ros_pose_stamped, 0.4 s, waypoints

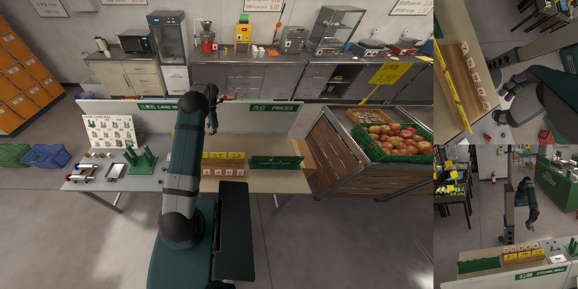R 34 -553 1181, 33 -15 -93, -40 87 -28, 29, tips 15 25 124, 24 69 125, 6 69 125. Base. Head -86 50. Camera -55 96 1817, 4 -64 -77, -100 -7 0
pose: {position: {x: 0.0336, y: -0.5529, z: 1.1814}, orientation: {x: -0.224, y: 0.957, z: -0.113, w: 0.145}}
gripper: {position: 0.0287}
thumb: {thumb_x: 0.0152, thumb_y: 0.0249, thumb_z: 0.1241}
index: {index_x: 0.0236, index_y: 0.0686, index_z: 0.1250}
middle: {middle_x: 0.0062, middle_y: 0.0686, middle_z: 0.1249}
base: {forward: 0.0000, left: 0.0000, turn_left: 0.000}
head: {pan: -1.502, tilt: 0.874}

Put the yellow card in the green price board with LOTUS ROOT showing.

pose: {position: {x: 0.0333, y: -0.5527, z: 1.0890}, orientation: {x: -0.224, y: 0.957, z: -0.113, w: 0.146}}
gripper: {position: 0.0288}
thumb: {thumb_x: 0.0154, thumb_y: 0.0249, thumb_z: 0.1241}
index: {index_x: 0.0236, index_y: 0.0688, index_z: 0.1250}
middle: {middle_x: 0.0060, middle_y: 0.0680, middle_z: 0.1249}
